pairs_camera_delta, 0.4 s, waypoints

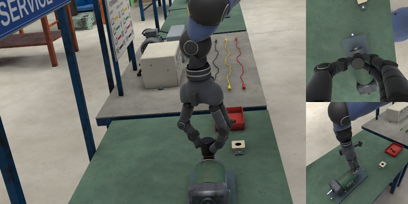R 139 103 1112, 15 92 37, 87 6 -48, 24, tips 0 -23 176, 15 22 177, -15 24 178. Base. Camera 667, -14 -92 -37

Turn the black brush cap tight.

position x=+0 y=+0 z=-1 rotation rx=+6.7 ry=+41.5 rz=+16.8 grip=-15 thumb thumb_x=+0 thumb_y=+24 thumb_z=-10 index index_x=+0 index_y=-18 index_z=-7 middle middle_x=+0 middle_y=-21 middle_z=-8 | base forward=+0 left=+0 turn_left=+0.0
